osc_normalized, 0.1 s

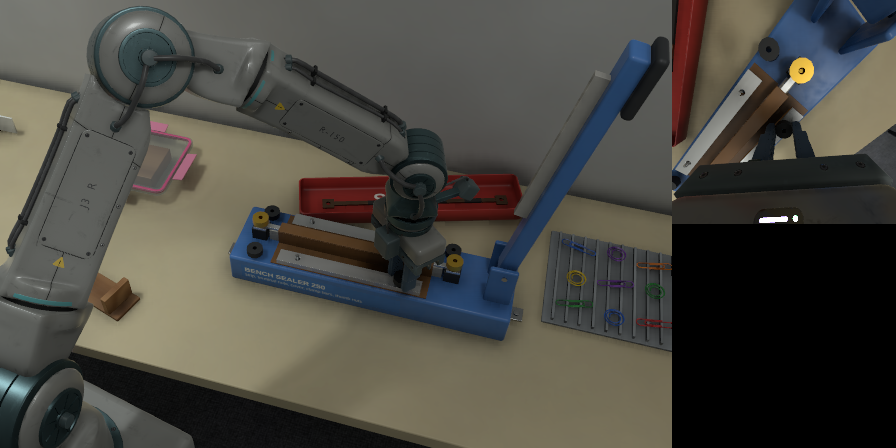R 511 -261 83, 0 0 -100, -53 -85 0, 24. Base. Camera -138 -466 951, 60 29 -75, 45 -89 2

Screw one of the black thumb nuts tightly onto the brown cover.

[0.000, 0.000, 0.000, 0.000, 0.000, 0.000, 0.30, 0.000, 0.000, 0.000]
